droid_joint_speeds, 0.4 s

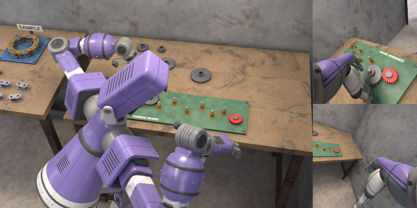R joints 83 104 9 118 112 -101 30, 320 -364 306, 0 0 -100, 100 0 0, 96, tips 15 -12 123, 21 106 124, 4 106 125, -13 107 122. L joints 104 100 -61 136 112 -59 -24, 358 256 68, 0 0 -100, -53 85 0, 26, tips 17 -18 107, 16 -75 107, 6 -44 73, -10 -40 65. Torso joints 293. Base. Camera -134 -956 1390, 27 61 -74, 88 -47 -6

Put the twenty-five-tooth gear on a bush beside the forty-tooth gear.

[0.00, 0.00, 0.00, 0.00, 0.00, 0.00, 0.00, 0.00, 0.000, 0.000, 0.000, 0.000, 0.000, 0.000, 0.000, 0.000, 0.000, 0.000, 0.000, 0.000, -0.03, 0.48, -0.19, -0.41, 0.31, 0.05, -0.52, 0.73, 0.000, 0.000, 0.000, 0.000, 0.000, 0.000, 0.000, 0.000, 0.000, 0.001, 0.000, 0.002, 0.000, 0.000, 0.000, 0.000]
